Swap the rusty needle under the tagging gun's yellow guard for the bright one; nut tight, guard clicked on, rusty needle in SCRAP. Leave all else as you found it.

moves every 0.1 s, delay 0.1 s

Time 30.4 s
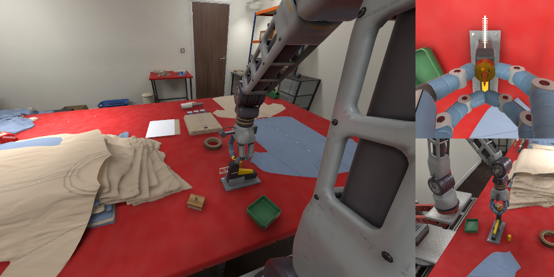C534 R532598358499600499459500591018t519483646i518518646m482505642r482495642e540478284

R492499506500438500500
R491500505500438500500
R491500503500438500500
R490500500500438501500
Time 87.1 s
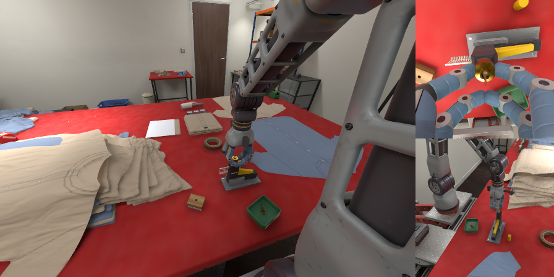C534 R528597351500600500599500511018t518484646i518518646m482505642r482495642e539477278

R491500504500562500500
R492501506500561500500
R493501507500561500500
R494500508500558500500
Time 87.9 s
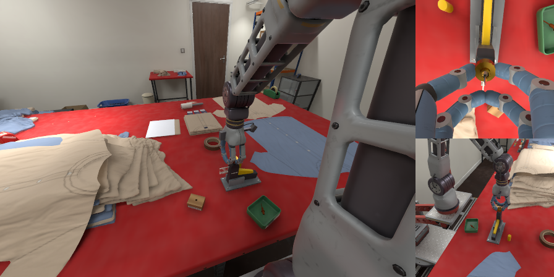C534 R523597354500600500537500407018t518484646i518518646m482505642r482495642e538477282

R500500500500499500500t500518492i500472487m500483491r500517491
Rt500506498i500490497m500494498r500506498
Rt500499500i500500501m500500501r500500501
R500501500500497500500i500501500m500501500r500500499
R501501499500485500500r500500499
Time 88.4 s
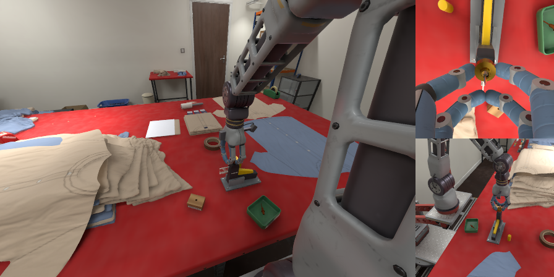C534 R523597354500600500538500408022t518482646i518520647m482507643r482493644e538477282

R503501496500471500500t500499500i500500499m500500499r500500499
R505500494500455500500t500497500i500501500m500502500r500498500
R506499494500445500500t500494500i500504499m500509501r500491501
R508499495499439500500t500494500m500512503r500487503
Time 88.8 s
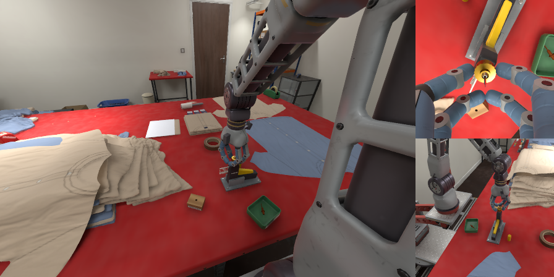C534 R525598353500600500575500434025t518480646i518521647m482509643r482492643e538477280

R509500497499438500500t500497500i500502500m500512503r500488503
R510500499499438500500t500500501m500508502r500492502
R509500500500438501500t500501500r500495501
R509500503500438501500t500501500i500499500m500503501
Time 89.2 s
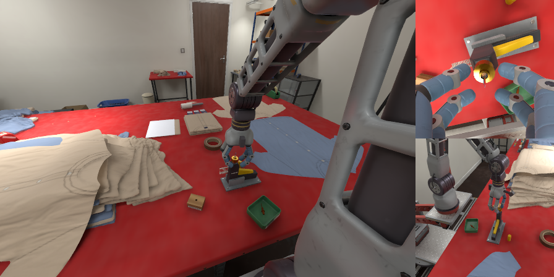C534 R528597352500600500599500514032t518476647i518524647m482521646r482479646e539477279

R508500505500438500500
R507500506500438500500
R505500507500438500500
R504500509500438500500
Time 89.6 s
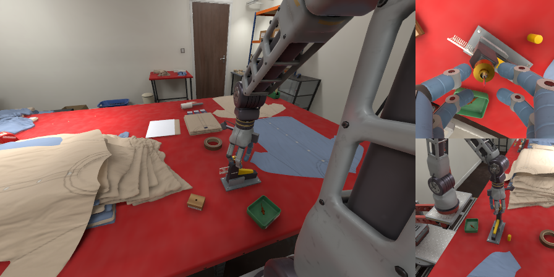C534 R532597354500600500544500590031t518477646i518524647m482523647r482477646e540477280

R502500510500438500500
R500500509500438500500
R497500509500438500500
R495500508500438499500
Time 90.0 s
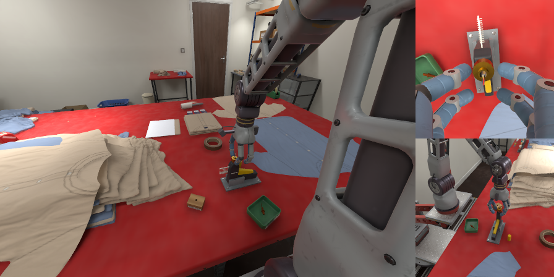C534 R532597357500600500470500595031t518477646i518524647m482523647r482477646e540478283

R494501507500438499500
R493500506500438500500
R492500505499438500500
R491500502499438500500
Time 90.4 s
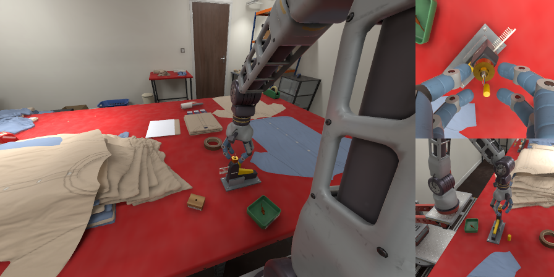C534 R529597360500600500408500538031t518477646i518524647m482523647r482477646e539478285

R490501500500438500500
R491500498500438500500
R491500496500439500500
R493500494499439500500
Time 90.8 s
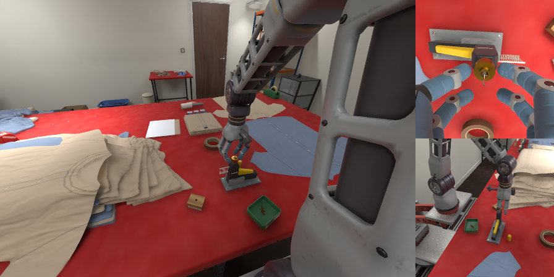C534 R525597360500600500416500445031t518477646i518524647m482523647r482477646e538478286

R494500493499438500500
R496500492500438500500
R497499492500442501500
R498499494500462500500
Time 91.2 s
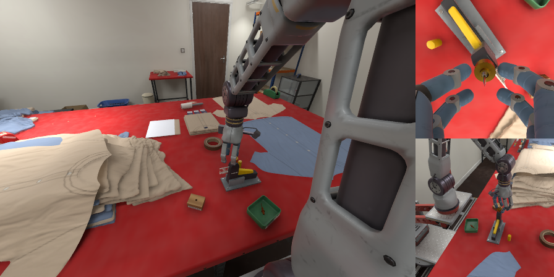C534 R523597357500600500486500401031t518477646i518524647m482523647r482477646e538478283

R499500498500484500500
hold
hold
Rt500501500i500498500m500498500r500501500
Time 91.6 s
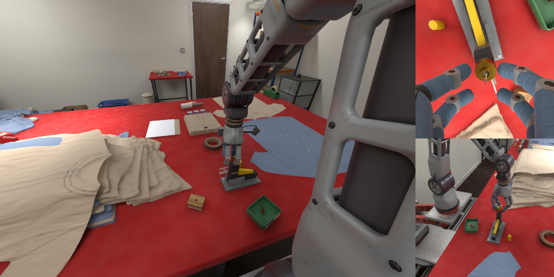C534 R523597356500600500500500400030t518477646i518523647m482523647r482477646e538478283

Rt500505500i500495500m500495500r500505500
Rt500508500i500495500m500495500r500508500
Rt500505500i500495500m500495500r500504500
Rt500505500i500500499m500495500r500504500
Rt500501499i500497499m500498499r500501500
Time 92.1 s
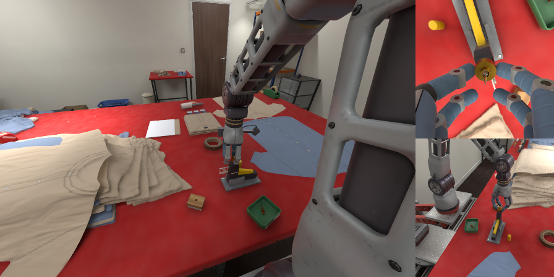C534 R523597356500600500500500400022t518482647i518521647m482517647r482483646e538478283

Rt500510496i500484494m500487494r500514495
Rt500519491i500471487m500475487r500525487
R500500500500502500500t500525487i500464481m500470483r500530482
R501500502500514500500t500524488i500465482m500479488r500521487
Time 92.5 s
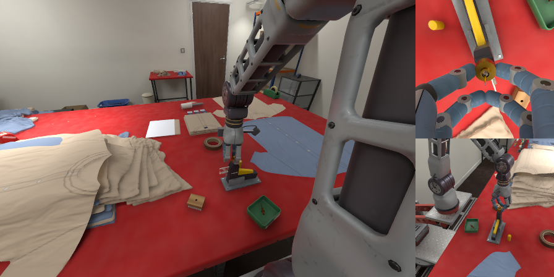C534 R523597356500600500500500400019t518484646i518519646m482505641r482495642e538478283

R501500504500530500500t500524488m500479488r500521488
R502500506500545500500
R504500507500555500500
R506500507500561500500
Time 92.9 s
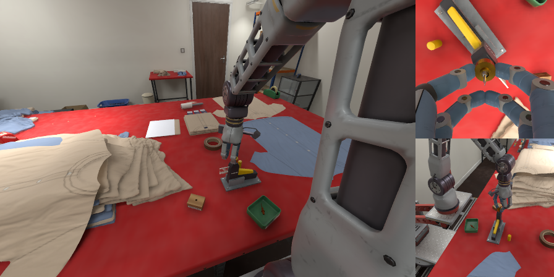C534 R524597358500600500446500416018t518484646i518518646m482505641r482495642e538478285

R507500505500562500500
R508500504500562500500
R509500502500562500500
R509500500500563500500
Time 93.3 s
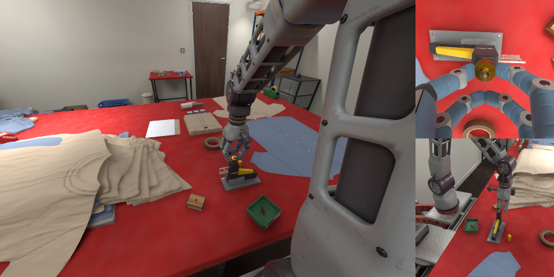C534 R527597360500600500401500487018t518484646i518518646m482505641r482495642e538479286

R509500498500563500500
R508500496500562500500
R507500495500562500500
R506500493500562500500
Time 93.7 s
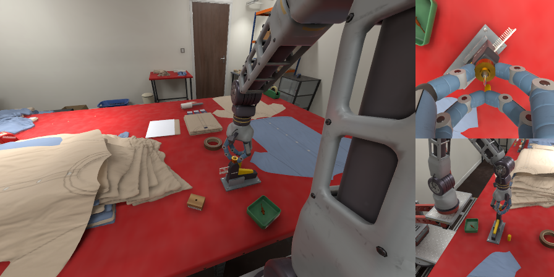C534 R530598359500600500419500559018t518484646i518518646m482505641r482495642e539478286

R504500492500562500500
R502500492501562499500
R500500491501563499500
R498500491501563500500
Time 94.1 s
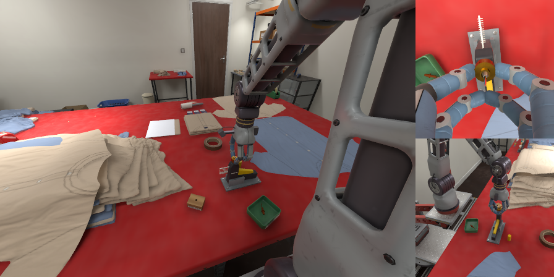C534 R532598355500600500503500600018t518484646i518518646m482505641r482495642e540477282

R497500492500562500500
R495500493500562500500
R493500494500562500500
R492500496501562500500
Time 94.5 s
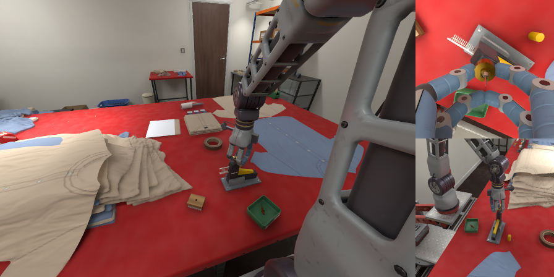C534 R531598352500600499571500570018t518484646i518518646m482505641r482495642e540477280

R491500497501562500500
R491500499501562500500
R491500501500562500500
R491500503500562500500
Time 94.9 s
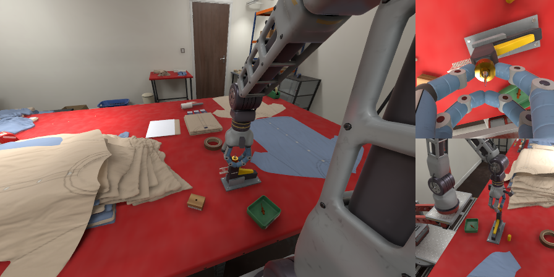C534 R527598351500600500598500481018t518484646i518518646m482505641r482495642e539477279

R492500505500562500500
R493500506500563500500
R495500507500559500500
R497500505500538499500
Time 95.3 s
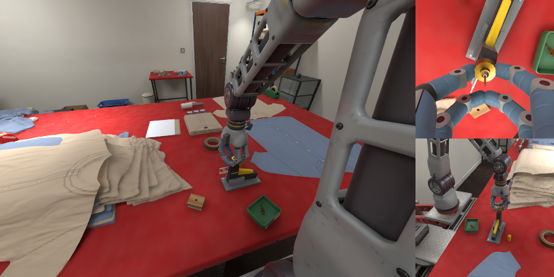C534 R524598354500600500550500413018t518484646i518518646m482505641r482495642e538477281

R499500502500516499500
R500500500500503500500
hold
hold
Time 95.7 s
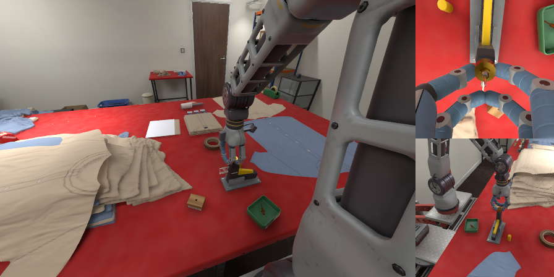C534 R523598354500600500537500407018t518484646i518518646m482505641r482495642e538478282

Rt500519492i499474488m500484492r500517491
R501500499500499500500t500507498i500490497m500494498r500506498
Rt500499500i500500501m500500499r500499500
R500500499500498500500i500501500m500500499
R501500498500486500500t500500499m500500499
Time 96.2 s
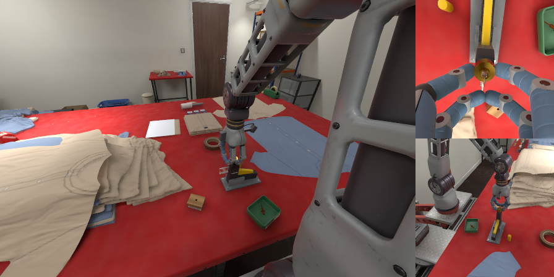C534 R524598354500600500538500408022t518481647i518519647m482506642r482493643e538477282

R502500496500471500500t500500499i500501499m500501499r500500499
R505500495500455500500t500498500i500503500m500502500r500498500
R506500495500445500500t500496500i500505500m500509502r500491502
R508500496500440500500t500495500m500512504r500488503
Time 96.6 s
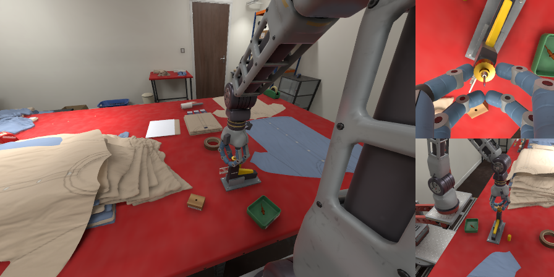C534 R525598352500600500582500443028t518479646i518522646m482510642r482490643e539477280

R509500497499439500500t500497500i500502500m500512504r500489503
R510500498499438500500i500499500m500508503r500492502
R509500500500438500500t500501500i500499500m500505501
R509500503500438500500m500503501r500497501
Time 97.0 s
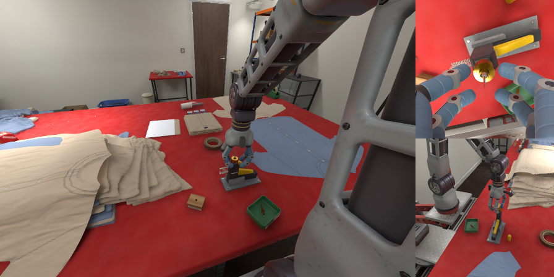C534 R529598351500600500597500525032t518476646i518524646m482522646r482479646e539477279

R508500505500438500500
R507500507500438500500
R505500507500438500500
R504500509499438500500
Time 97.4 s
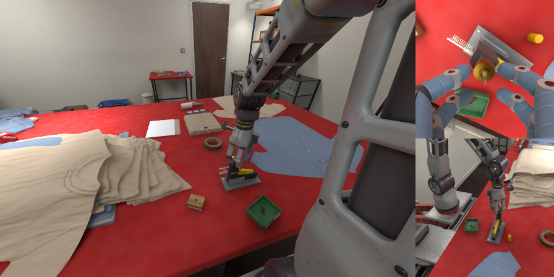C534 R531598354500600500553500585031t518477646i518524646m482523647r482477646e540477280

R502500509499438500500
R500500509500438500500
R497500509500438500500
R495500509500438500500
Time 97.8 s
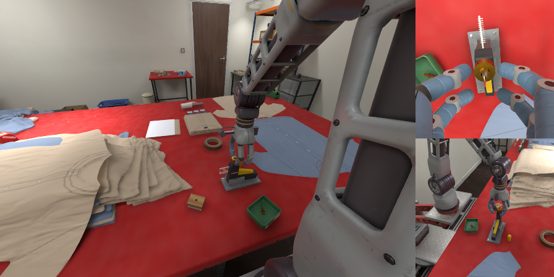C534 R532598358500600500460500592031t518477646i518524646m482523647r482477646e540478284

R494501507499438500500
R493500505500438500500
R492500505500438500500
R491500502500438501500
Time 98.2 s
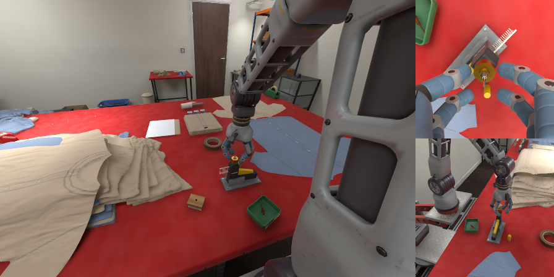C534 R529598360500600500404500528031t518477646i518524646m482523647r482477646e539478286

R490500500499438500500
R491500498500438500500
R491500497500438500500
R493500494500438500500
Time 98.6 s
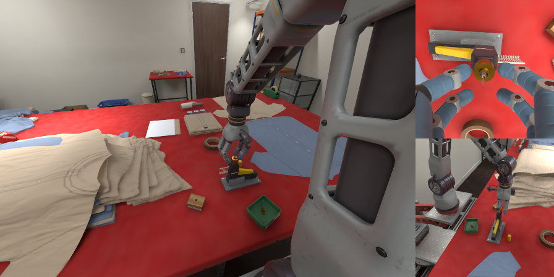C534 R525598360500600500416500445031t518477646i518524646m482523647r482477646e538479286

R494500493499438500500
R496500492499438500500
R497500492500442500500
R498499494500462501500
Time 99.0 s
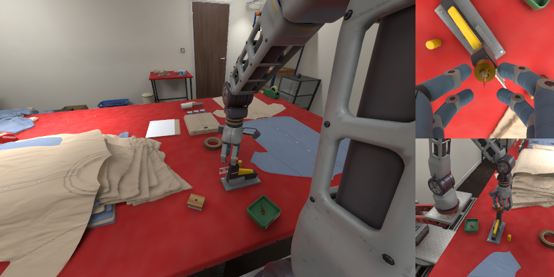C534 R524598357500600500477500403031t518477646i518524646m482523647r482477646e537478284

hold
hold
hold
Rt500503500i500497500m500496500r500503500
Rt500506500i500494500m500495500r500506500
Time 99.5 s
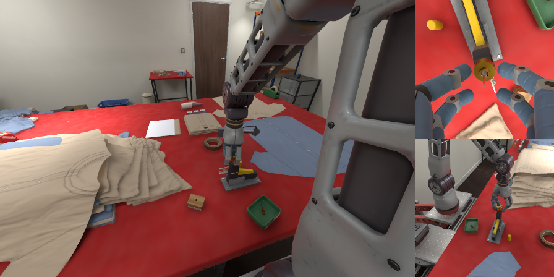C534 R523598356500600500500500400030t518478646i518523646m482523647r482478646e538478283

Rt500506500i500491500m500495500r500504500
Ri500495500m500495500r500504500
Rt500499500i500501500m500495500r500504500
Rm500496500r500504500
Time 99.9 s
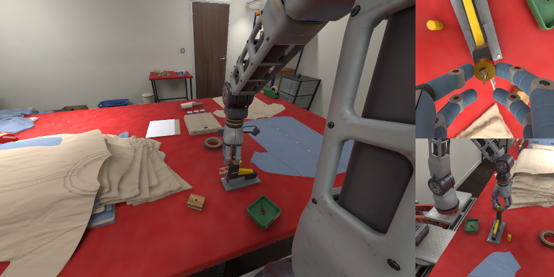C534 R523598356500600500500500400023t518481647i518520647m482516647r482483646e538478283

Rt500506498i500490497m500493497r500506498
Rt500516494i500476491m500481491r500518492
Rt500524489i500466483m500472484r500528484
Rt500525488i500465481m500476485r500525485
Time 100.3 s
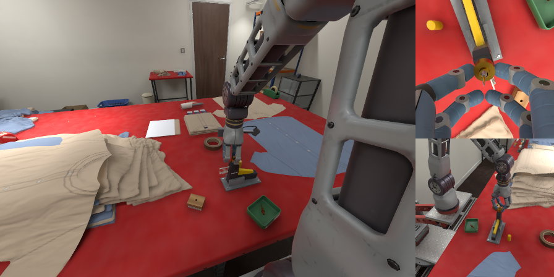C534 R523598356500600500499500400019t518482646i518517646m482505642r482494642e538478283

R500500501500507500500t500525488i500464481m500478487r500522487
R501500503500521499500
R502500506500538499500
R503500507501551500500
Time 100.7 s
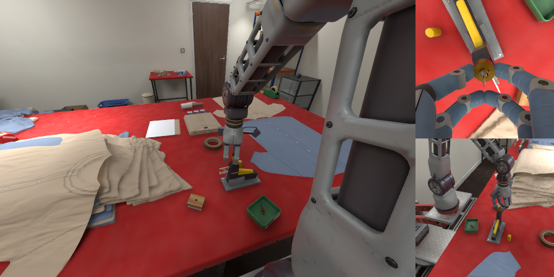C534 R523598357500600499472500404018t518483646i518517646m482504642r482494642e537478284

R505500508501559500500
R507500507500561500500
R508500505500562500500
R509500503500562500500
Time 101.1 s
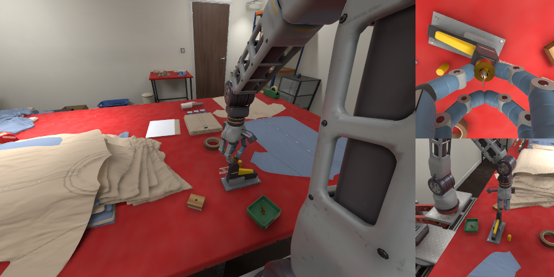C534 R525598360500600500416500446018t518483646i518517646m482504642r482494642e538479286

R509500501500562500500
R510500499500562500500
R509500497500562499500
R508500495500562499500
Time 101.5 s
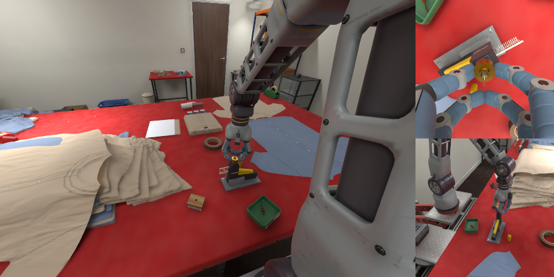C534 R530598360500600500408500540018t518483646i518517646m482504642r482494642e539478286

R507500494500562500500
R506500492501562500500
R504500491500562500500
R502500491500562500500
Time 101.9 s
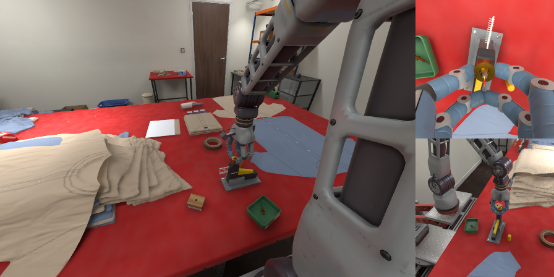C534 R532598357500600500461500592018t518483646i518517646m482504642r482494642e540478284

R500500491500562500500
R498500491500562500500
R496500492500562500500
R494500493500562500500
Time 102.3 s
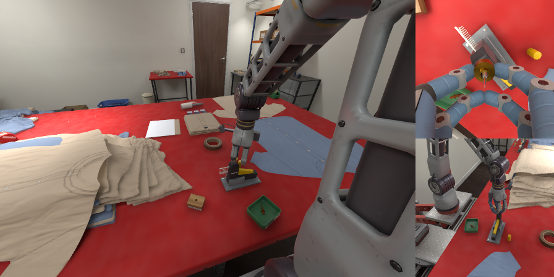C534 R532598353500600500555500584018t518483646i518517646m482504642r482494642e540477280

R492500494500562500500
R491500496500562500500
R491500498500562500500
R491500500500562500500
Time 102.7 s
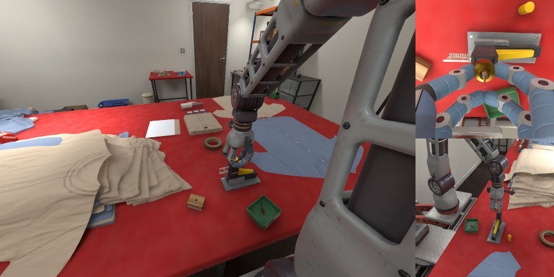C534 R528598351500600500599500513018t518483646i518517646m482504642r482494642e539477279

R491500502500562500500
R491500504500562499500
R492500506500562499500
R493500507501562500500
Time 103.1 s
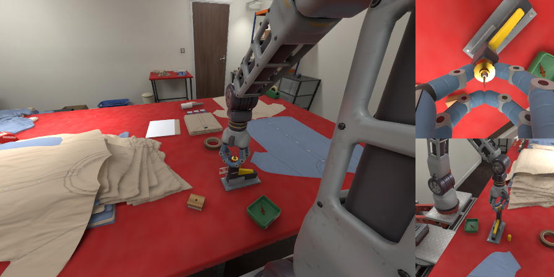C534 R525598353500600499574499433018t518483646i518517646m482504642r482494642e538477281

R496500506501549500500
R498500504500526500500
R499500501500508500500
hold
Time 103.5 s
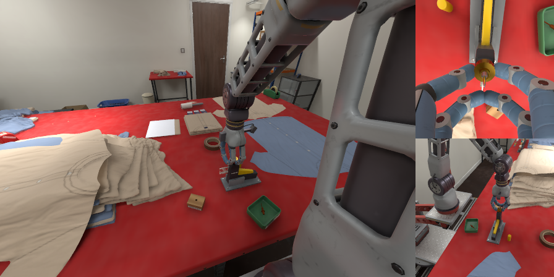C534 R524598354500600500537500407018t518483646i518517646m482504642r482494642e538478282

hold
Rt500513495i499480492m500489494r500512494
R500499500500499500500t499500500i500499500m500499500r500501500
Rt500499500i500501500m500501500r500499500
R500500500500497500500
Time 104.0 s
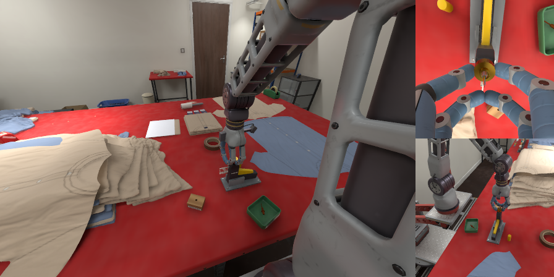C534 R523598354500600500538500407021t517482646i518519647m482505642r482493643e538478282

R501501498500486500500t500500499i500500499m500500499r500500499
R503500496500472500500t500499500m500501500r500500499
R505500495500456500500t500495500i500503500m500505501r500495501
R506500494500445500500t501494500i500505500m500512503r500489503
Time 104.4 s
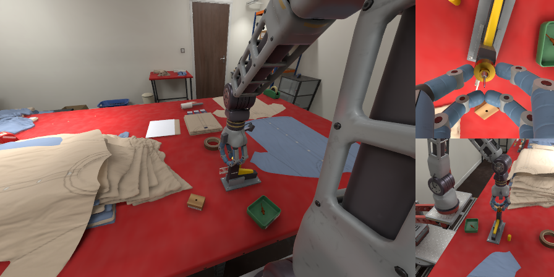C534 R525598353500600500568500427025t518479646i518520647m482508642r482491642e538477281

R508500495499439500500i500503500m500513503r500488503
R509500497499438500500t501499501m500511503r500490503
R509500499500438500500t500502501m500507502
R509500500500439500500t500502500r500497501
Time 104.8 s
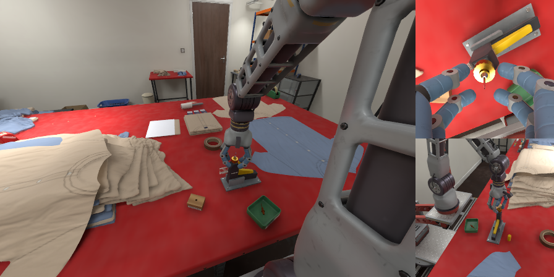C534 R528598351500600500600500503032t519476647i518524647m482521646r482478646e539477279

R509500503500439500500r500498500
R509500505499438500500m500501500
R507500506500438500500r500499500
R505500507500438500500
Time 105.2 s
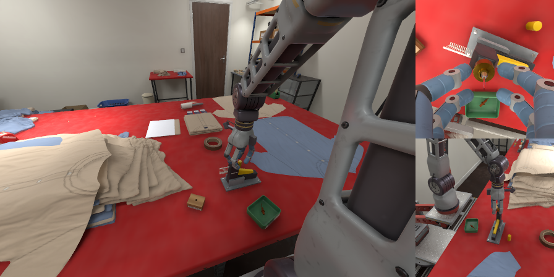C534 R531598353500600500563500578031t518477646i518524647m482523646r482477646e540477280

R504500509500438500500
R502500510499438500500
R500500509499439500500
R497500508500439500500
